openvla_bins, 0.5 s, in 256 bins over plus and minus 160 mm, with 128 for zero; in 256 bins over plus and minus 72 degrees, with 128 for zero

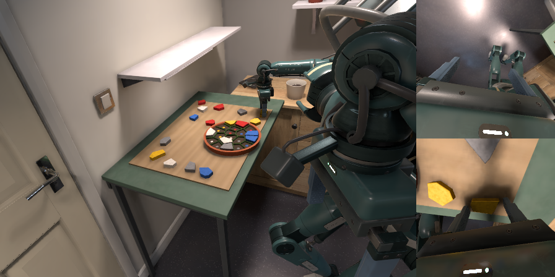R 269 -138 1230, 10 83 55, 6 -56 83, 75. L 156 114 306, 10 83 55, -6 -55 83, 110. Base. Camera 626, -10 -83 -55

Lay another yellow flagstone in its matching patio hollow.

128 128 129 128 128 128 127 128 128 128 128 128 128 255 128 128 128
